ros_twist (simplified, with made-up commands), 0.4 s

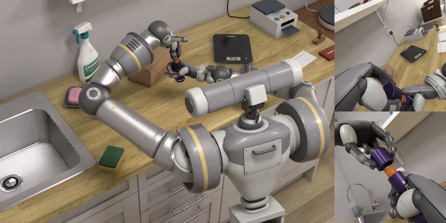R 610 99 206, -18 97 -15, 92 22 32, 0, tips 0 48 93, 15 33 77, 5 32 62, -7 22 59, -14 24 65. L 618 61 287, 0 -21 -98, -90 42 -9, 25, tips 13 -21 104, 20 -57 105, 5 -60 105, -9 -36 47, -19 -36 42. Camera -750 573 1335, 70 -24 -67, -34 -94 -1

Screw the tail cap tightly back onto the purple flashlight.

right_twist: {linear: {x: 0.000, y: 0.000, z: 0.000}, angular: {x: 0.00, y: 0.00, z: 0.00}}
right_gripper: {position: 0.000}
right_thumb: {thumb_x: 0.000, thumb_y: 0.000, thumb_z: 0.000}
right_index: {index_x: 0.000, index_y: 0.000, index_z: 0.000}
right_middle: {middle_x: 0.000, middle_y: 0.000, middle_z: 0.000}
right_ring: {ring_x: 0.000, ring_y: 0.000, ring_z: 0.000}
right_little: {little_x: 0.000, little_y: 0.000, little_z: 0.000}
left_twist: {linear: {x: -0.001, y: -0.008, z: -0.038}, angular: {x: 0.00, y: 0.03, z: 0.14}}
left_gripper: {position: 0.010}
left_thumb: {thumb_x: 0.000, thumb_y: 0.000, thumb_z: 0.000}
left_index: {index_x: 0.000, index_y: 0.000, index_z: 0.000}
left_middle: {middle_x: 0.000, middle_y: 0.000, middle_z: 0.000}
left_ring: {ring_x: 0.000, ring_y: 0.000, ring_z: 0.000}
left_little: {little_x: 0.000, little_y: 0.000, little_z: 0.000}
